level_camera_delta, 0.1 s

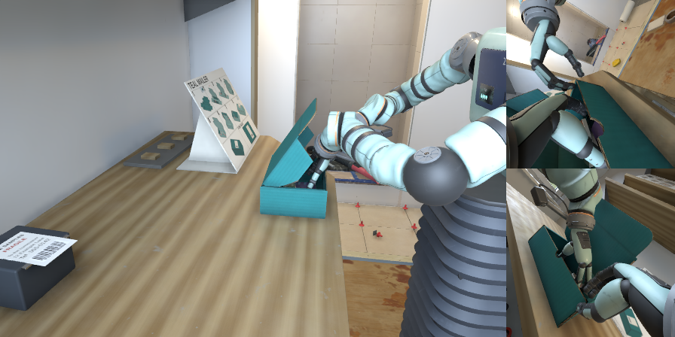R 206 340 1003, -41 90 -16, -83 -43 -34, 18, tips 13 24 104, 17 55 105, 3 55 106. L 148 377 932, -39 92 7, -8 4 -100, 81, tips 12 11 103, 18 -89 104, 3 -90 105. Base. Camera 416, 0 35 94, 100 0 0

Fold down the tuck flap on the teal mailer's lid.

R499505501500500499499t500499500m499499500 L497512504500496500500t500500500i500500500m500499500 B500500500
